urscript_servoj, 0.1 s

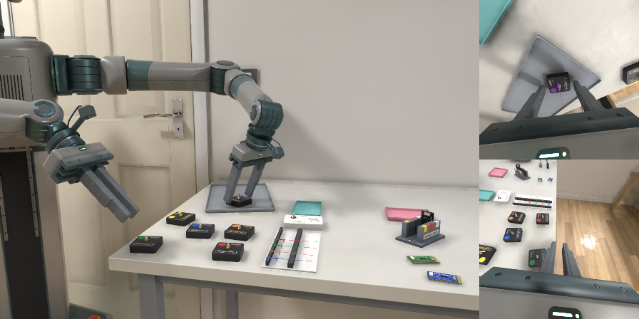R joints 83 -2 -99 93 -141 55 -114, 627 286 98, 51 54 -67, 73 -68 1, 16. L joints 91 84 -109 90 101 -94 -153, 371 621 30, -39 -16 -91, 38 -93 0, 74. Torso joints 647. Camera 1376 216 324, -91 37 -17, 38 92 -2
servoj([1.4492, -0.0374, -1.7225, 1.6158, -2.4596, 0.9567, -1.9961]) # right
rq_move(222) # right
servoj([1.5892, 1.4615, -1.9054, 1.5746, 1.7709, -1.6415, -2.6668]) # left
rq_move(108) # left
set_torso([0.647])

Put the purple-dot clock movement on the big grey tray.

servoj([1.6421, 1.4702, -1.8516, 1.5889, 1.7787, -1.7441, -2.6412]) # left
